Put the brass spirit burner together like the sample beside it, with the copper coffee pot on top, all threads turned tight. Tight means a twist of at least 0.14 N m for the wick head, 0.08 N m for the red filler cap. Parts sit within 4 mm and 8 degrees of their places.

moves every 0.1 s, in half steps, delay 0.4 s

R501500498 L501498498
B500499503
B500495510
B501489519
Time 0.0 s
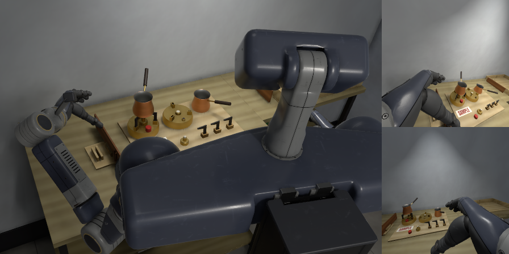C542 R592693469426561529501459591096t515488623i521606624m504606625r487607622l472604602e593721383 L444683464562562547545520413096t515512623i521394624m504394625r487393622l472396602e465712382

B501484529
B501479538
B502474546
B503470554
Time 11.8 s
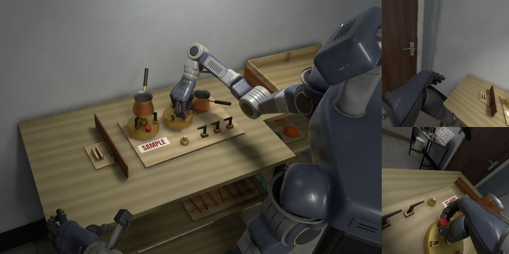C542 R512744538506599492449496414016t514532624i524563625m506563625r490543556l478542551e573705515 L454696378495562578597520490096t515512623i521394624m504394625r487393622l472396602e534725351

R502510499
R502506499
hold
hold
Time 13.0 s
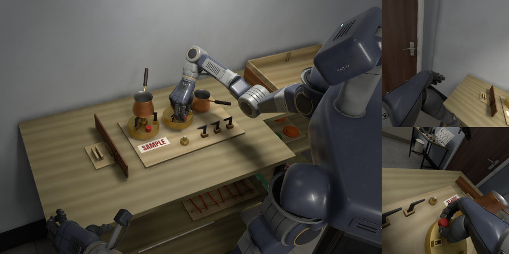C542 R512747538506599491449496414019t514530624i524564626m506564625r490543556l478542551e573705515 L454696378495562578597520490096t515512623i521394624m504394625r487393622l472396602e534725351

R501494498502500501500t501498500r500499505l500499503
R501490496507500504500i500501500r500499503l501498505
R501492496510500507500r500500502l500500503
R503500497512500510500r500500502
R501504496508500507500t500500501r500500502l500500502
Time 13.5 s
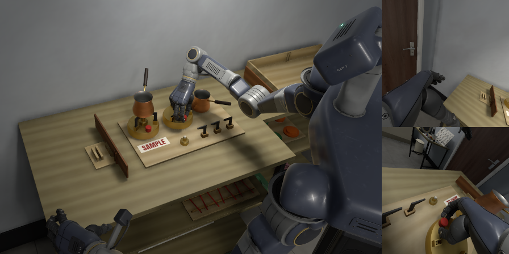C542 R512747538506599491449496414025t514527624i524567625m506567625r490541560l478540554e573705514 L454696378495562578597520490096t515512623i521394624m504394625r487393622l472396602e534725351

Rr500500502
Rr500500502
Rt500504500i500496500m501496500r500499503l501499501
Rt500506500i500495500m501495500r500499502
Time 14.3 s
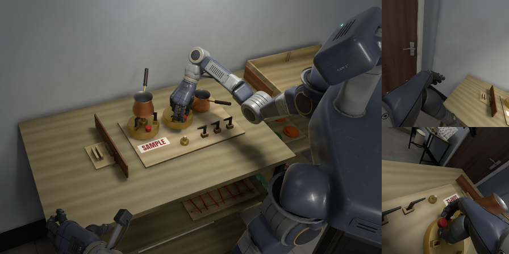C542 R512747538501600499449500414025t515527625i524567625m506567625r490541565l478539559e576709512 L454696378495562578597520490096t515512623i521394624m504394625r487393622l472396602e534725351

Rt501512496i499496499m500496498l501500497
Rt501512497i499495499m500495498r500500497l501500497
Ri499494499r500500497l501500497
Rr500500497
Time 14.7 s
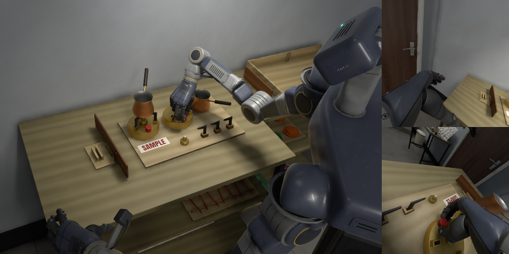C542 R512747538501600499449500414018t515531624i524563625m506563625r490540565l479539558e576709512 L454696378495562578597520490096t515512623i521394624m504394625r487393622l472396602e534725351

Rr500500497l500500498
Rr500500497l500500498
hold
Rr500501498l500501498
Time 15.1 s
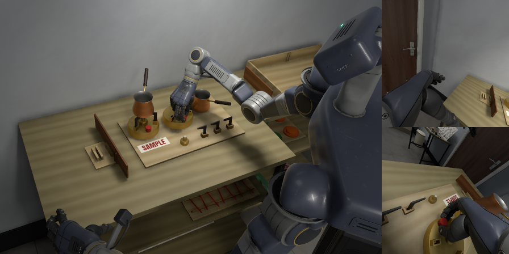C542 R512747538501600499449500414016t515532624i523563625m507562624r490540561l480539555e576709512 L454696378495562578597520490096t515512623i521394624m504394625r487393622l472396602e534725351

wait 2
R503500497501526502500r499501499l500501499e522522488
R503502497503558503500
R504502499502582501500
R504502499500598500500r500502499l500501500
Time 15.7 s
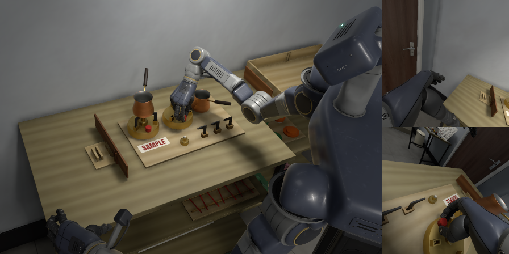C542 R512747538501600499449500414016t515532624i523563625m507562624r491540557l479540552e576709512 L454696378495562578597520490096t515512623i521394624m504394625r487393622l472396602e534725351

R502502499500606500500
R502504499500608500500
R502504499500610500500
R504504499500610500500
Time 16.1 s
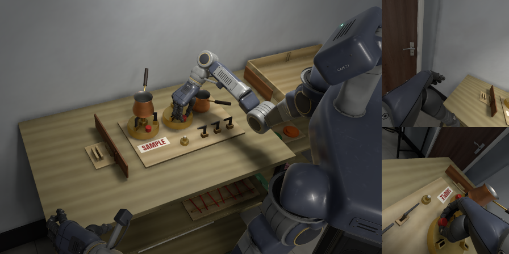C542 R512747538500600501420500440016t514532624i523563625m507563624r490541557l478541551e582718505 L454696378495562578597520490096t515512623i521394624m504394625r487393622l472396602e534725351

R505504497500608500500
R503504497501608498500
R503504497501608498500t503510497m499494498
R502504499501608498500
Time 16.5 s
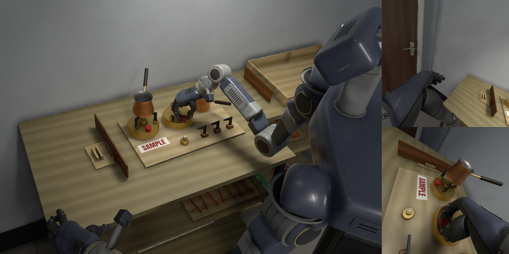C542 R512747537500600500404500527016t514532624i523563625m507563624r490543556l478542551e590730485 L454696378495562578597520490096t515512623i521394624m504394625r487393622l472396602e534725350

R502504499501608498500
R502504499501608498500
R502504499501610498500e424464523
R502502499501606498500t501508498i500495498m500497499
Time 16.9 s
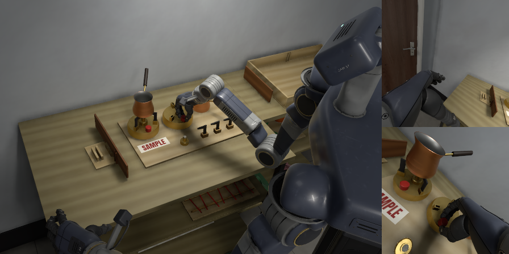C542 R512747537500600499454501589016t514533624i523564625m506563625r490543556l478542551e585730481 L454696378495562578597520490096t515512623i521394624m504394625r487393622l472396602e534725351

R502502499501590498500t500503500i500498500m500499500
R503500497499566498500t500499500i500501500m500501500
R505492497498514499500t500498500i499503500m500502500
R504486499500460500500t500497500i499504500m500503500
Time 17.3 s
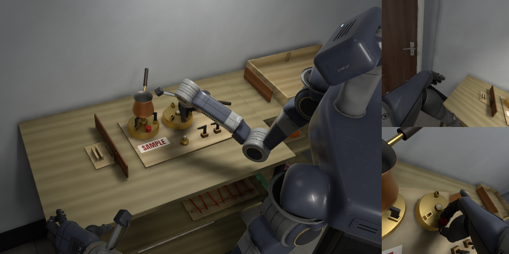C542 R512747537500600500534500594016t515532624i523563625m506562624r490543556l478542551e570723485 L454696378495562578597520490096t515512623i521394624m504394625r487393622l472396602e534725351

R504484501500422500500t500497500m500503500
R504490501500400500500t500497500r500499502l500499501
R502496501500394500500r500498504l500498504
R502498501500392500500t500498500i501500500m500501501r500499503l501497504
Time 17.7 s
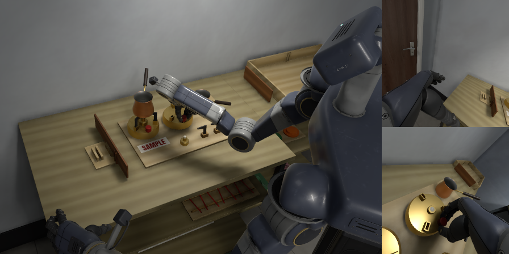C542 R512747537500600499559500581020t515530624i523566625m506564625r490543556l478542551e566721485 L454696378495562578597520490096t515512623i521394624m504394625r487393622l472396602e534725351

R502498501500392500500r500499506l501499505
R502500501500394500500
R501500502500394500500r500499505l500500503
R501498502499394502500r500500502e518496530
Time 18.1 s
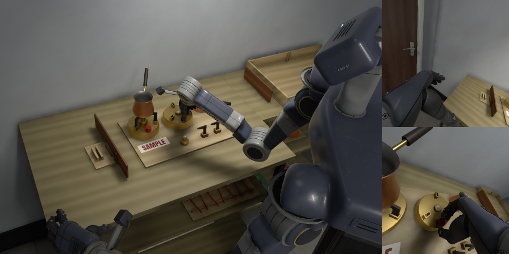C542 R512745537501600499488501599025t515527624i523568626m506567625r490541559l478540553e582729482 L454696378495562578597520490096t515512623i521394624m504394625r487393622l472396602e534725351

R501498502499392502500r500500502l500500502
R503500503500392500500
R502500501500392500500
R502500501498392501500
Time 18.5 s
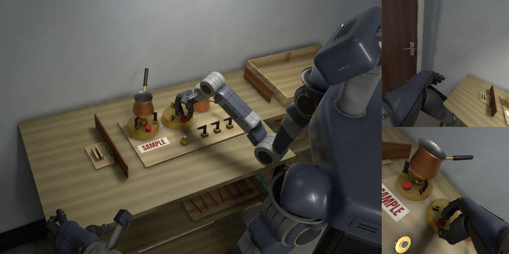C542 R512745537501600500419501559027t515526624i524568626m506567626r490540565l478539558e589730484 L454696378495562578597520490096t515512623i521394624m504394625r487393622l472396602e534725351

R502500501498392499500
R502502501500396500500t500504500i500495500m500495500
R500506500499410502500t500505500i500494500m500494500
R500510500499430502500i500494500
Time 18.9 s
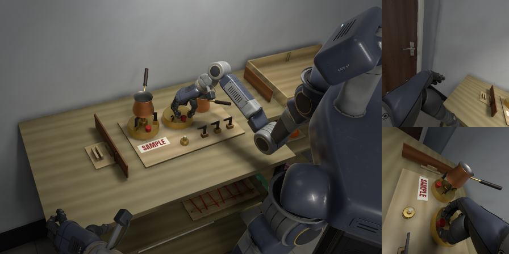C542 R512745537501600501402501481027t515526624i524568626m506567626r490540566l478539559e586723499 L454696378495562578597520490096t515512623i521394624m504394625r487393622l472396602e534725351

R502506499500462500500t500501500i500499500m500499500
Rt501505499i499497499m500498499r500500499l501500499
Rt501510497i499495498m500496498r500500497l501500497
R502500499500500500500t501511496i499495498m500495497
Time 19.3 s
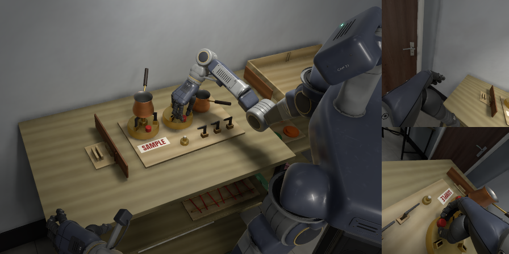C542 R512746538500600500440500420019t515529624i524563626m506563626r490540566l478539559e578711511 L454696378495562578597520490096t515512623i521394624m504394625r487393622l472396602e534725351

Rt501512497i499494499m500494498r500500497l501500497
R502500499500504500500t501512497i499494499r500500497l501500498
R502500499500528500500i499494498m500494498l500500498
R502502499500556500500r500500497l500500498
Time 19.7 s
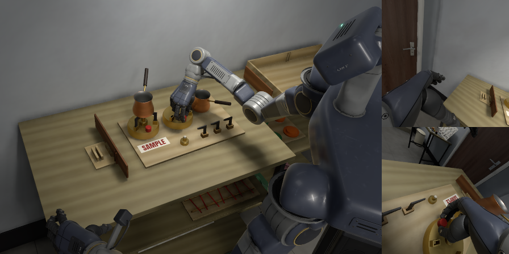C542 R512747537500600500449500414016t515531624i524562625m506562625r490540564l479539557e577710512 L454696378495562578597520490096t515512623i521394624m504394625r487393622l472396602e534725351

R502504499501580498500t501510497i499495498l500500498
R502504499501598498500i499496499m500495498r500501497l500501498
R502504499500608500500t502510497l500501498
R502504499500610500500i499495499r500501498
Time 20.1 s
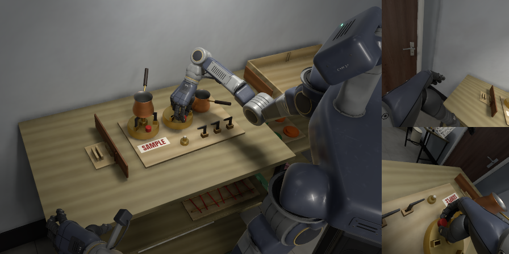C542 R512747537500600500437500423016t514531624i524561625m506562625r490540561l479539555e580714508 L454696378495562578597520490096t515512623i521394624m504394625r487393622l472396602e534725351

R502504499500608500500t503511497m500494498r499501498l500501499
R502506499500608500500l500501499
R502506499500608500500i499494498r499501499
R502504499500608500500r500502499
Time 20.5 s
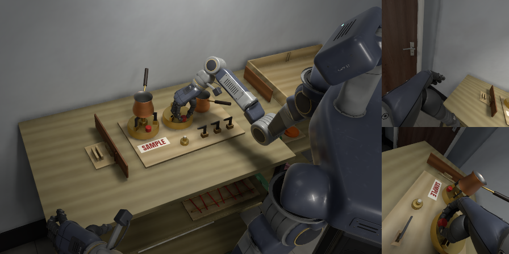C542 R512747537501600500401501486016t514531624i524562625m506562625r490541558l479540552e588726493 L454696378495562578597520490096t515512623i521394624m504394625r487393622l472396602e534725351

R502506499500608500500
R502506499501608498500
R502504499501610498500e450484514
R502504499500610500500
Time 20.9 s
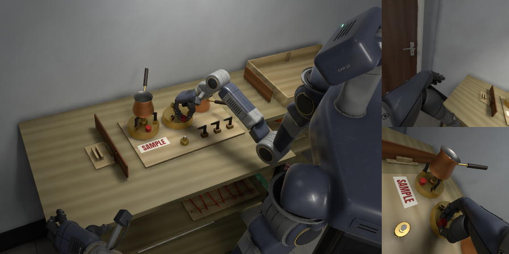C542 R512747537500600499422501563016t515531624i524562625m506562625r490542556l478541551e589730481 L454696378495562578597520490096t515512623i521394624m504394625r487393622l472396602e534725351

R502504499500608500500
R502504499501606498500t501509498i499496499m500496499
R502504499501592498500t500503500i500499500m500499500
R502500499499566498500t500499500i500501500m500501500
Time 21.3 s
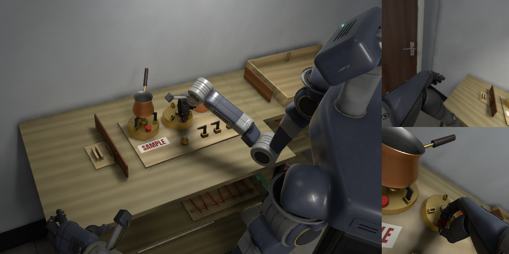C542 R512747537500600499494501600016t515531624i524562625m506561625r490543556l478541551e578727483 L454696378495562578597520490096t515512623i521394624m504394625r487393622l472396602e534725351

R502494499498512499500t500498500i500502500m500502500
R504488501500460500500t500497500i500503500m500503500
R504486501500422500500t500497500i500503500m500503500
R502490499500402500500
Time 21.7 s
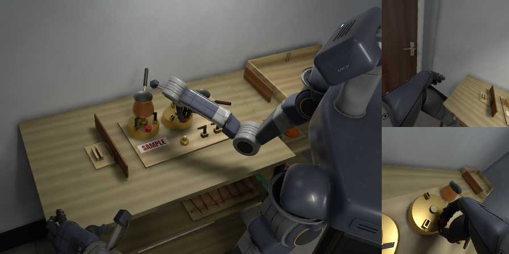C542 R512747537500600500561500579017t515530624i524562625m506562625r490543556l478541551e563719486 L454696378495562578597520490096t515512623i521394624m504394625r487393622l472396602e534725351

R502496499500394500500i500502500m500502500r500498502l500499501e580536491
R502498501500392500500m500502500r500499504l500499503
R502500501500394500500r500498507l501497504
R502500501500394500500i499501500l501499505
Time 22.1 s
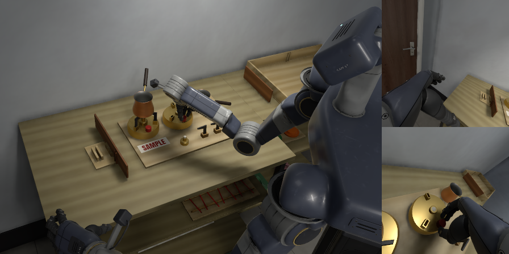C542 R512745537500600499529501596024t515527624i524566625m506566625r490543556l478541551e574725484 L454696378495562578597520490096t515512623i521394624m504394625r487393622l472396602e534725351

R501500502499392502500t500499500r500500504
R501500502499392502500r500500502l500500502
R501500502500394500500r500500502l500500502
R501498502500394500500
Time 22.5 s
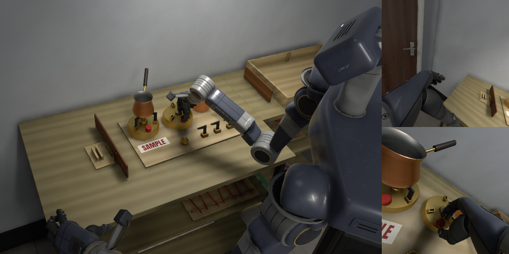C542 R512745537501600499449501586026t515527624i524567625m506568625r490541561l479539554e587730482 L454696378495562578597520490096t515512623i521394624m504394625r487393622l472396602e534725351

R502498501498392501500l500500502
R502500501498392501500r500499501
R502502501500392500500
R502504501500396500500t500503500i500496500m500495500
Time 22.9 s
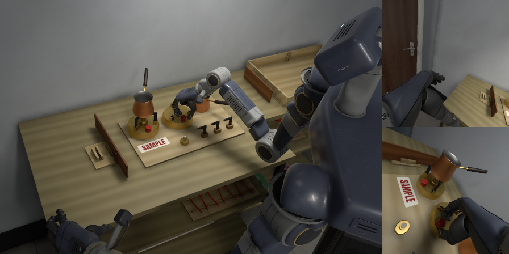C542 R512745537501600501402501522027t515526624i523568625m506568625r490541564l478539558e588727490 L454696378495562578597520490096t515512623i521394624m504394625r487393622l472396602e534725351

R501506498500410500500t500504500i500495500
R501510498500430500500i500495500m500494500
R502506499500462500500t500504500i500497500
R502500499499488502500t500501500m500499500
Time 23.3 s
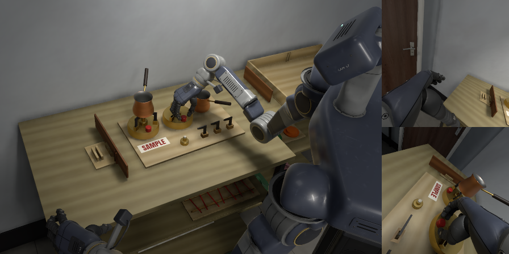C542 R512746538500600501418501443027t515526624i523568625m506568625r490540566l478539559e581716507 L454696378495562578597520490096t515512623i521394624m504394625r487393622l472396602e534725351

Rt501506499i500497499m500498499r500500499l501500499
Rt501511497i499495498m500496498r500500497l501500497
Rt501511497i499494498m500495498
Rt501512497i499493498m500493498r500500497l501500497
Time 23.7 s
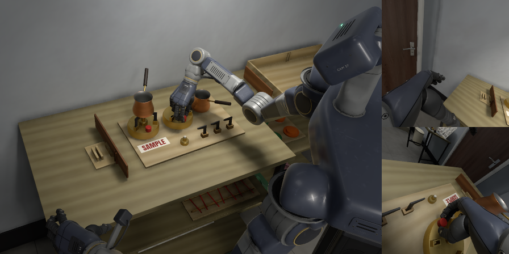C542 R512747538500600500448501414019t515529624i523563626m506562626r490540566l478539559e577710512 L454696378495562578597520490096t515512623i521394624m504394625r487393622l472396602e534725351

R502500499501514498500r500500497l501501498
R502502499501540498500i499493498l501501498
R502504501500568500500r500500497l500500498e538546465
R504504501500592500500t501510497i499495498m499495497l500500498
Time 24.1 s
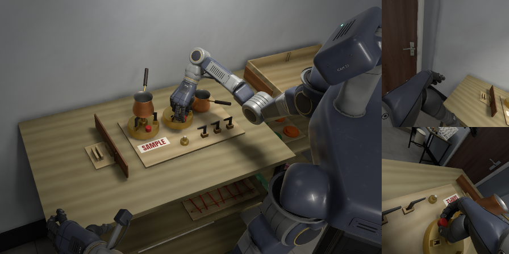C542 R512747538500600500449500414016t515531624i523563625m507562625r490540563l479539557e577710512 L454696378495562578597520490096t515512623i521394624m504394625r487393622l472396602e534725351

R504504499500604500500t501509498i499495499m499495498r500501497l500500498
R504504499500608500500l500501498
R504504501500610500500t502510497
R504504499500610500500r499501499l500501499
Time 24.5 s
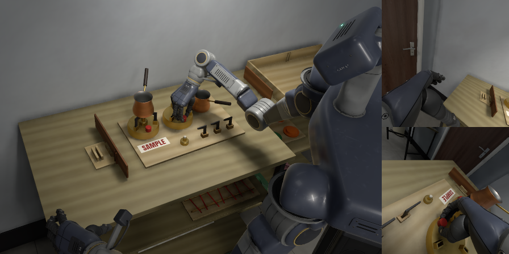C542 R512747538501600500421501439016t515531624i524562625m507561626r490540560l479540554e584719504 L454696378495562578597520490096t515512623i521394624m504394625r487393622l472396602e534726350

R504506499500608500500t502509497r499501499l500501499
R504506499500608500500t502508498
R504504499500608500500r500501499
R502506499500608500500t501509498i499493498
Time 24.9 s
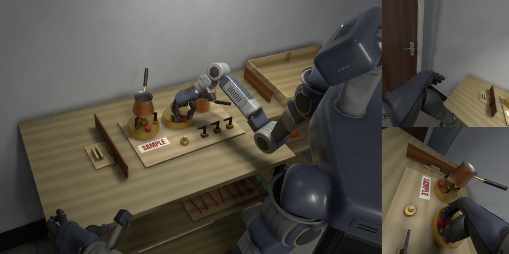C542 R512747538501600500401501517016t514531624i524562626m506562625r490541557l479541552e590729487 L454696378495562578597520490096t515512623i521394624m504394625r487393622l472396602e534726350

R502506499501608498500r500501499
R503504497499608498500t501510497
R502504499500610500500i499494498e430470523
R502504499501610498500
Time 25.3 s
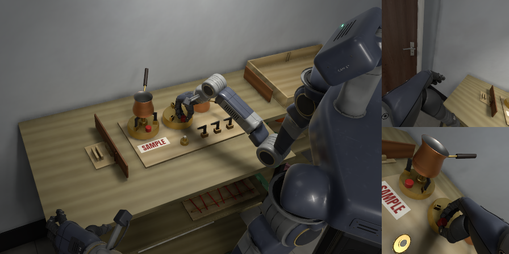C542 R512748537500600499445501584016t515531624i524563626m506561625r490542556l478541551e587730481 L454696378495562578597520490096t515512623i521394624m504394625r487393622l472396602e534726350

R502504499499598498500t501505499i500497499m500498499
R503502497499582498500t500501500i500501500m500501500
R503496497t500499500i500502500m500502500
R502490499500484500500t500498500i500503500m500503500
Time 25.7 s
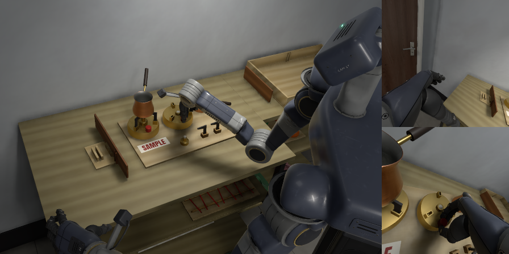C542 R512748537499600500524501597016t515530624i524561625m506561625r490543556l478541551e572724485 L454696378495562578597520490096t515512623i521394624m504394625r487393622l472396602e534725351

R504486499500438500500t501496500i500504500m500503500
R504486499500410500500m500503500
R504492501500396500500t500499500i500503500m500504500r500499502l500499502
R502498501500394500500r500498506l500498505
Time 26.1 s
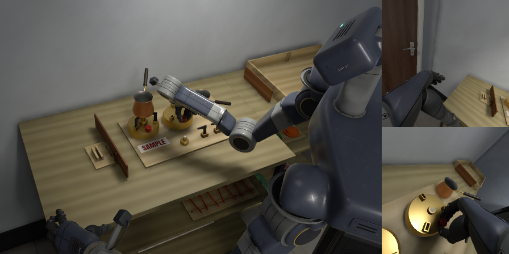C542 R512748537500600500565500576018t514530624i524563625m506562625r490543556l478541551e564719486 L454696378495562578597520490096t515512623i521394624m504394625r487393622l472396602e534725351

R502500501500394500500t500500501r500500505l500499504
R502500501500392500500r500499503
R502498501499392502500t500499500r500500502l501500502
R501498502499394502500r500500502e522498523
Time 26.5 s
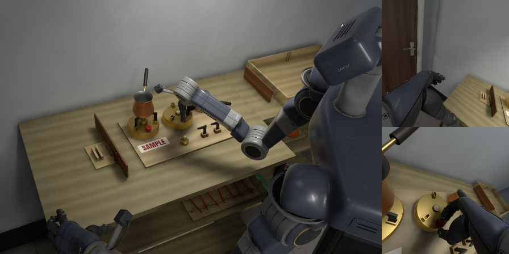C542 R513745537500600499498501600026t515526624i524568625m506567625r490542557l478541552e581728483 L454696378495562578597520490096t515512623i521394624m504394625r487393622l472396602e534725350

R501500502500394500500r500500502l500500502
R501500502500392500500r500500502l500500502
R501500502499392502500r500500502
R502498501498392501500r500500502
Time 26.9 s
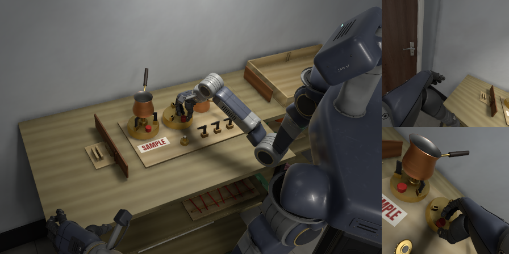C542 R513745537500600499426501567027t515526625i524568625m506568625r490541562l478540556e589730484 L454696378495562578597520490096t515512623i521394624m504394625r487393622l472396602e534725351

R502500501498392499500l501500501
R500502500500394500500r500499501
R500504500500402500500t500504500i499495500m500495500l500499501
R502508499500418500500
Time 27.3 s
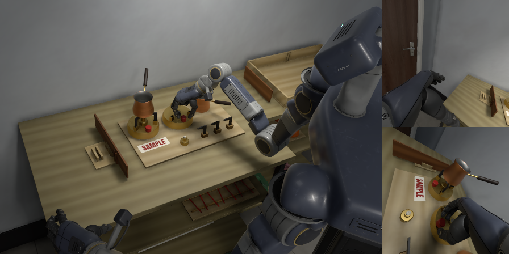C542 R512745538501600500400501501028t515525624i524568625m506568625r490541564l478540558e588727493 L454696378495562578597520490096t515512623i521394624m504394625r487393622l472396602e534725351

R502508499500446500500t500504500i500495500m500495500
R502502499500478500500t500504500i500497500m500497500
R502500499t500502499i500498499m500499499
R502500499500500500500t501506498i499497499m500497498r500500498l501501498
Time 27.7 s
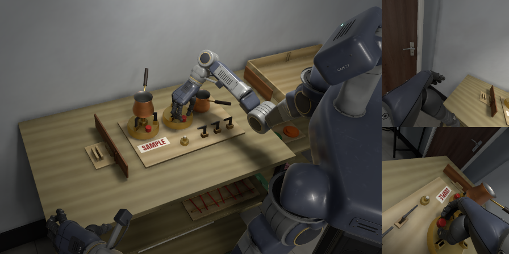C542 R512746538501600500435501424024t515527624i524566625m506566625r490540566l479539559e579712511 L454696378495562578597520490096t515512623i521394624m504394625r487393622l472396602e534725351

Rt501511496i499495498m500495497r500500497
R502500501500514500500t501511497m500495498r500500497l501501497
R502500499499540502500i499495499r500500497
R502502499501568502500t501506499i499497499m500497499r500500497l500500498
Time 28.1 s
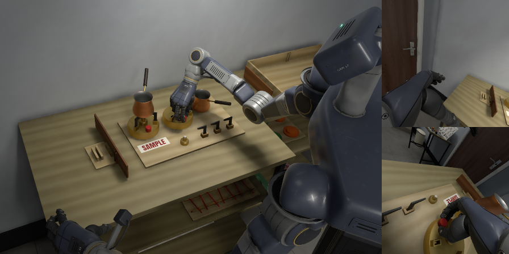C542 R512747538501600500448501414018t515530624i524563625m506563625r490540566l478539560e577710512 L454696378495562578597520490096t515512623i521394624m504394625r487393622l472396602e534725351

R502502499502592501500r500500497l500500498
R502502499500604500500t501507498i500496499m500496499r500500497l500500498
R502504499500608500500t501509498i500495499m500495499l500501498
R502504499500608500500t501510497r500501497l500501498
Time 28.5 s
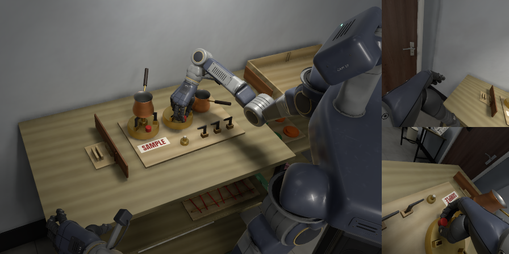C542 R512747538500600500432500427016t515531623i523562625m506562624r490540562l479540556e582716507 L454696378495562578597520490096t515512623i521394624m504394625r487393622l472396602e534725351

R502504499500608500500l500501498
R502504499500608500500m500494498l500501498
R502504499500608500500r500501499
R501504498501608498500
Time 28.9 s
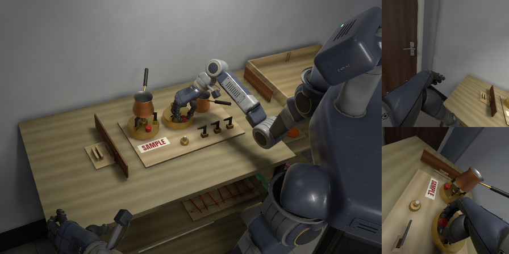C542 R512748537500600500400500497016t515531624i524562625m506563625r490540559l478541554e589728490 L454696378495562578597520490096t515512623i521394624m504394625r487393622l472396602e534725350

R501504498501608498500e473494500
R501504498501606498500r499501499
R502504501501608498500
R502504501501608498500
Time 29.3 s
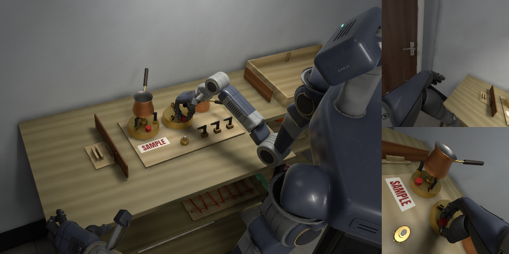C542 R512748537500600499430500571016t515532623i524562625m506563625r490541557l478542551e589731481 L454696378495562578597520490096t515512623i521394624m504394625r487393622l472396602e534725351

R502504501501608498500
R502502499499600498500t501505499i499498499m500497499
R502502499499582498500t500501500i500501500m500501500
R502496499t500499500i500502500m500502500
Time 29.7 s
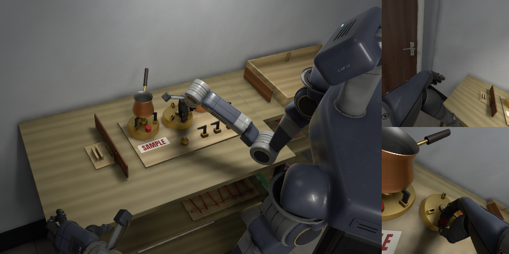C542 R512748537499600500504500600016t515531623i524562625m506562625r490542556l478542551e577726484 L454696378495562578597520490096t515512623i521394624m504394625r487393622l472396602e534725351

R502488499500484500500t500498500i500503500m500503500
R504486499500438500500t500497500i500503500m500503500
R504488499500408500500m500502500
R502494501500396500500i500502500m500502500r500499502l500499501e579538493
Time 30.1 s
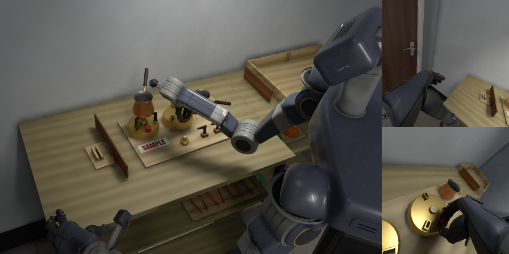C542 R512748537500600500565500576018t515530624i524563625m507563625r490542556l478542551e563719486 L454696378495562578597520490096t515512623i521394624m504394625r487393622l472396602e534725351

R502496501500394500500i500502500r501497503l500500503
R502498501500394500500t500499500r500499506l500499504
R502500501500392500500r500499504
R502500501500392500500m500501500r500500503l501498505
